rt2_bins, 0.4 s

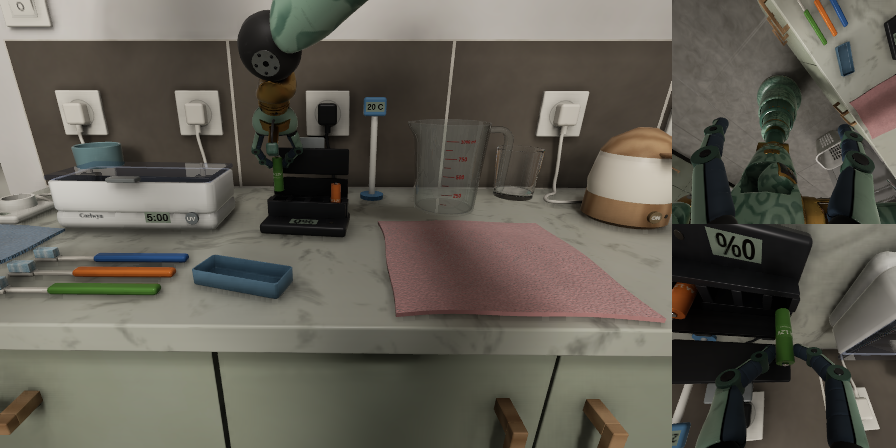R 531 -367 96, 47 -33 -82, 59 81 1, 10, tips 0 -10 97, 0 11 97. L 357 -31 352, 0 0 -100, 0 -100 0, 83, tips 0 50 96, 0 -49 97. Camera 102 -66 196, 67 -65 -35, -70 -72 0

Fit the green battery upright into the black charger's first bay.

0 128 127 128 128 128 128 255 128 128 128 128 128 128 128 128 128 128 128 128 0 128 128 128 128 128 128
